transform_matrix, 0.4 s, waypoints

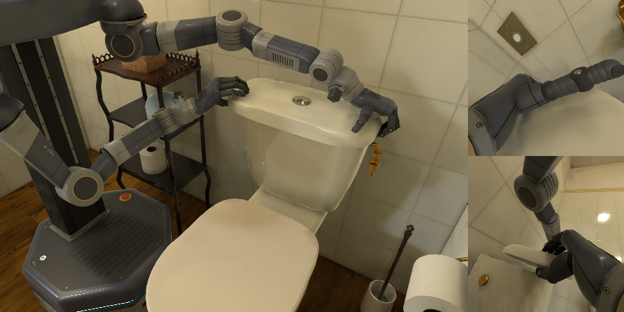R 389 341 324, 69 69 -23, 28 4 96, 35, tips 16 20 125, 21 67 125, 4 72 125, -13 73 121, -28 71 109. L 786 390 279, 29 6 -96, -94 -20 -29, 20, tips 122 -1 31, 20 -35 103, 5 -37 103, -10 -34 104, -28 -86 109. Camera 863 -426 736, -45 68 -58, 84 55 0
right matrix: -0.671 0.280 0.686 0.389 0.723 0.042 0.690 0.341 0.165 0.959 -0.230 0.324; gripper: 0.035; thumb: 0.016 0.020 0.125; index: 0.021 0.067 0.125; middle: 0.004 0.072 0.125; ring: -0.013 0.073 0.121; little: -0.028 0.071 0.109
left matrix: 0.205 -0.936 0.285 0.786 -0.979 -0.197 0.056 0.390 0.003 -0.291 -0.957 0.279; gripper: 0.020; thumb: 0.122 -0.001 0.031; index: 0.020 -0.035 0.103; middle: 0.005 -0.037 0.103; ring: -0.010 -0.034 0.104; little: -0.028 -0.086 0.109

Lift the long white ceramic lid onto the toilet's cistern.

right matrix: -0.669 0.297 0.682 0.390 0.722 0.040 0.691 0.342 0.178 0.954 -0.241 0.312; gripper: 0.019; thumb: 0.024 0.050 0.117; index: 0.020 0.057 0.123; middle: 0.004 0.070 0.124; ring: -0.013 0.072 0.121
left matrix: 0.205 -0.936 0.287 0.785 -0.979 -0.196 0.058 0.390 0.002 -0.293 -0.956 0.270; gripper: 0.013; thumb: 0.122 0.000 0.031; index: 0.019 -0.027 0.096; middle: 0.007 -0.033 0.099; ring: -0.010 -0.040 0.104; little: -0.028 -0.085 0.109
